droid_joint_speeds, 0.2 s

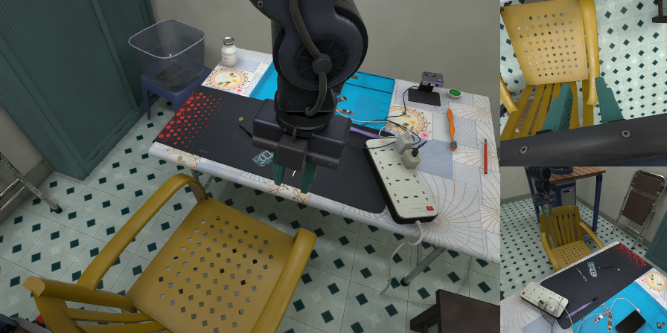R joints 18 42 -24 118 37 27 -69, 623 -451 298, 0 0 -100, -1 -100 0, 30. Camera 344 -498 666, 59 24 -77, 37 -93 -1

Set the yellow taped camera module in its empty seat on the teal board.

[-0.39, 0.16, -0.04, -0.26, 0.01, 0.13, 0.42, 0.73]
